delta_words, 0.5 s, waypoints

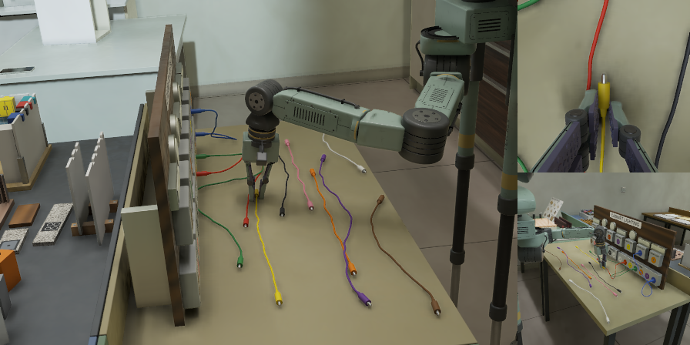R -53 703 1464, -14 99 7, 99 14 3, 11. Base. Camera 723, -3 41 91, 100 7 0

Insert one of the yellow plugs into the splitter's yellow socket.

R left 25 up 111 away 37 tipaway 1 ccw 34 tipright 3 close 11
